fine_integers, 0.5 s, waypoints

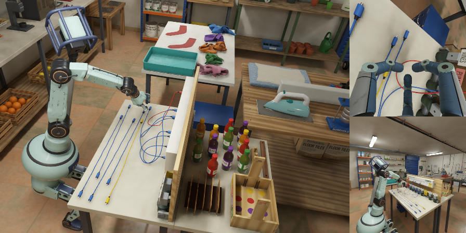R 437 254 102, 31 49 -82, 95 -10 30, 20, tips 0 -18 133, 16 9 133, -15 9 132. Base. Camera 792 -1214 1165, -9 79 -60, 98 17 8
43670,25441,10212,-20473,-20140,-8855,2012,0,-1827,13256,1580,917,13276,-1523,893,13236,0,0,0

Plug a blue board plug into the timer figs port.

44208,34361,3794,-18226,-21569,-8174,1994,0,-1884,13210,1568,904,13275,-1512,893,13242,8,1,1
